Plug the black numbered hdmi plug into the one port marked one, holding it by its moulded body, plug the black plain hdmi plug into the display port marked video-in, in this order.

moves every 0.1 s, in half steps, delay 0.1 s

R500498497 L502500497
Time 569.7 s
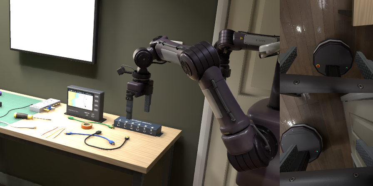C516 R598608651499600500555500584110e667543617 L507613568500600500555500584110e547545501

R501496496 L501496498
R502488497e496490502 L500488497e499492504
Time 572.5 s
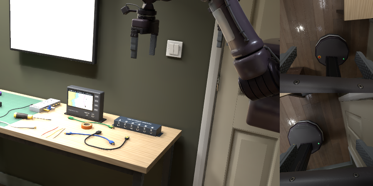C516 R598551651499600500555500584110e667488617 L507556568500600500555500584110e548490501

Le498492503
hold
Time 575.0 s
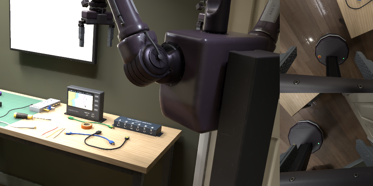C516 R576550635499600500582500557110e627485578 L460555591500600500582500557110e472487515

B539559449
R500498497 B539561448
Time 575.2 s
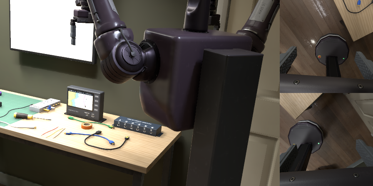C516 R570550633499600500586500551110e617485573 L452554598500600500586500551110e458487521

B540561447
B540561447
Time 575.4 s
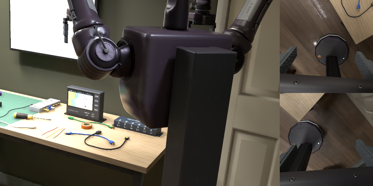C516 R565550631499600500590500544110e606485567 L444554606500600500590500544110e444487528

B541562447
B540562447
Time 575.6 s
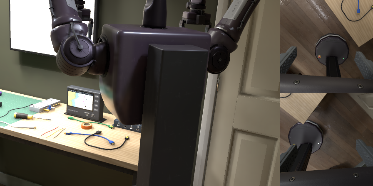C516 R559550630499600500593500536110e595485562 L436554614500600500593500536110e430487537

B540562447
B540562447
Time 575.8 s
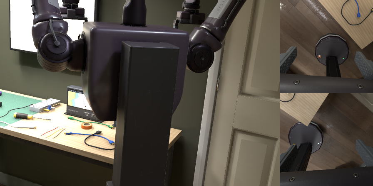C516 R553550629500600500596500528110e583485559 L429555624500600500596500529110e417487547

B540561447
B540560448
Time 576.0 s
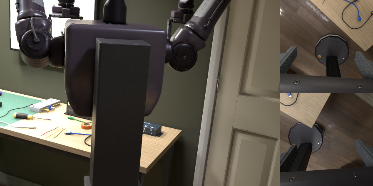C516 R547550628500600500598500520110e571485556 L423555633500600500598500521110e404487558

B539559450
B538558451
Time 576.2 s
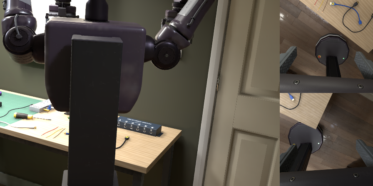C516 R541550628500600500599500513110e559485554 L418554643500600500599500513110e393487570

B536556451
B535554453
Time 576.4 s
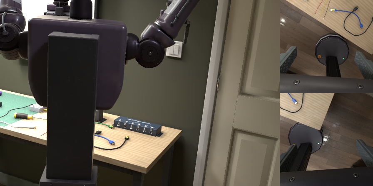C516 R535550629500600500600500505110e548485554 L413555654500600500600500505110e384487582

B534553455
B532551457
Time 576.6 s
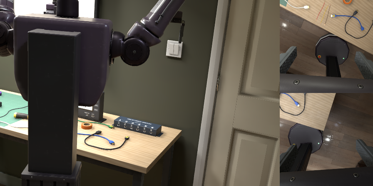C516 R530550630500600500600500498110e537485554 L410555663500600500600500498110e375487594

B530548459
B529545461
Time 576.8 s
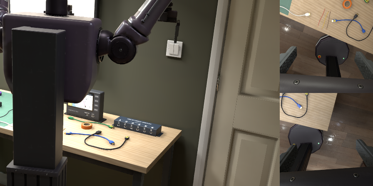C516 R525550631500600500600500491110e527485555 L408554672500600500600500491110e368487605

B528543463
B525540466
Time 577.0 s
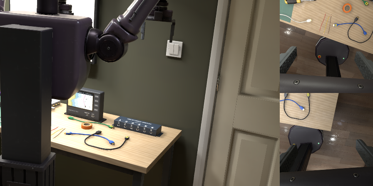C516 R520550633500600500599500485110e518485556 L406555681500600500599500485110e363487616

B523537469
B521534471
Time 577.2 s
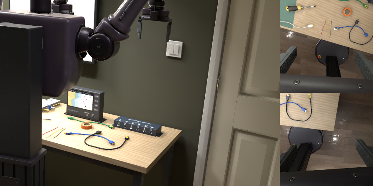C516 R517550634500600500598500480110e511485558 L406555688500600500598500480110e358487626

B519530474
B516527477
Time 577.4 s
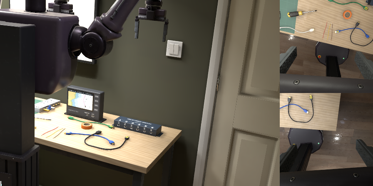C516 R514550635500600500597500475110e504485559 L405555695500600500597500475110e355487635

B514523481
B512520483
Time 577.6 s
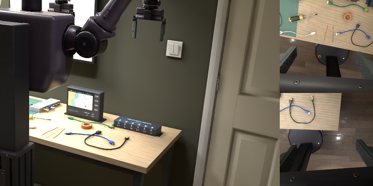C516 R511550637500600500596500472110e499485561 L405555700500600500596500472110e353487642

B510516487
B508512490
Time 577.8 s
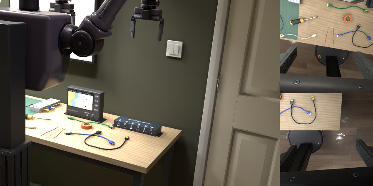C516 R510550637500600500595500469110e495485562 L405555703500600500595500469110e351487647

B505508493
B502505496
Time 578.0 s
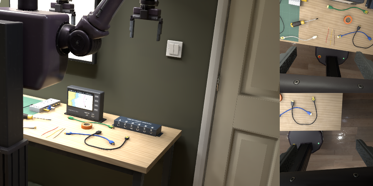C516 R509550638500600500595500468110e493485563 L405555706500600500595500468110e350487650

hold
hold
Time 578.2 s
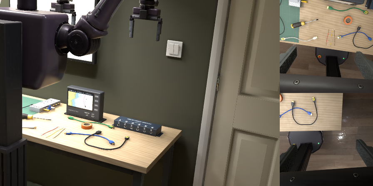C516 R508550639500600500594500467110e492485563 L405555707500600500594500467110e350487651

hold
hold
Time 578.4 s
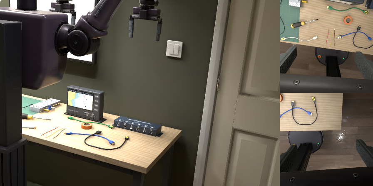C516 R508550638500600500594500467110e492485563 L405554706500600500594500467110e350486651

hold
hold
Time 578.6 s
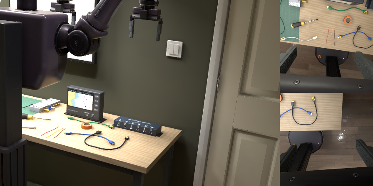C516 R509550638500600500594500467110e492485563 L405554706500600500594500467110e350487651

hold
hold
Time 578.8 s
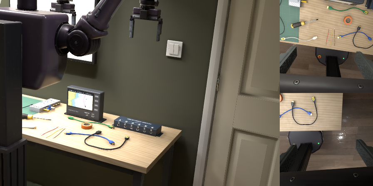C516 R509550638500600500594500467110e492485563 L405555706500600500594500467110e350487651

hold
hold
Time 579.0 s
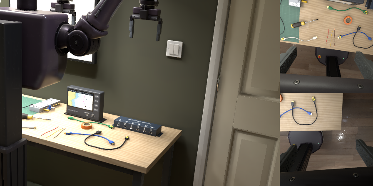C516 R508550638500600500594500467110e492485563 L405555706500600500594500467110e350487651

R501514498503500500460e505504496 L503512495501500498460
R504534498507500497460e513510485 L511530491503502500460
